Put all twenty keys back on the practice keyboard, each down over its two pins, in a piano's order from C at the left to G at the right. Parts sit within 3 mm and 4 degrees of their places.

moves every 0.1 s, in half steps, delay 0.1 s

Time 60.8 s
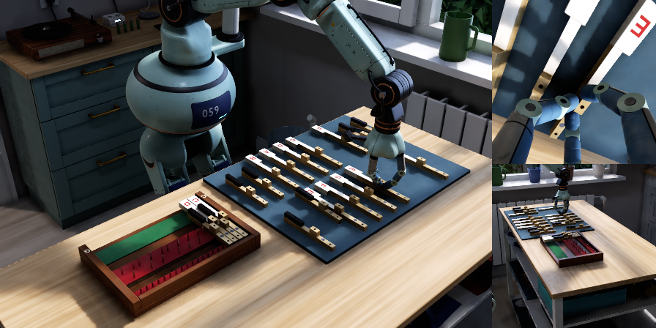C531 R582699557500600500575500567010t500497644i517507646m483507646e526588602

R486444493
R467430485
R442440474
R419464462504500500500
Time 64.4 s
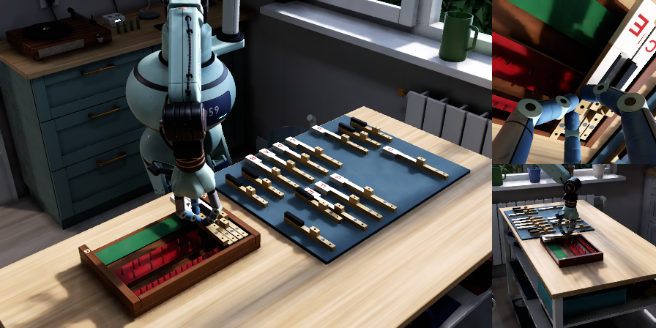C531 R474691507504599511577489563010t500497644i517506646m483507646e467582572

R500508500500498500500
R500508500500496498500
R500508500498498496500
R498510502494500496500
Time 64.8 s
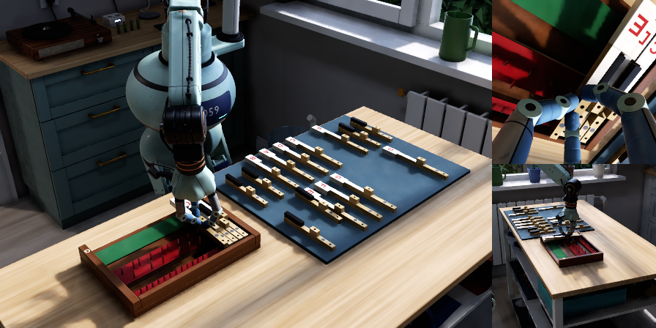C531 R474693507505599511575489565010t500497644i517506646m483507646e466583572

R498510504494502496500
R500508504494504496500
R500504502
hold
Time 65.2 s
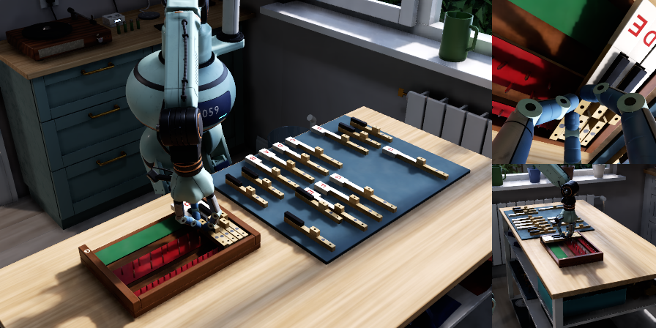C531 R474695507508599507576489564010t500497644i517506646m483507646e466581572

hold
Ri496499499m504499499
Ri499500500m501500500
Rt500498500i502501500m498501500
Rt500495500i504502500m496502500
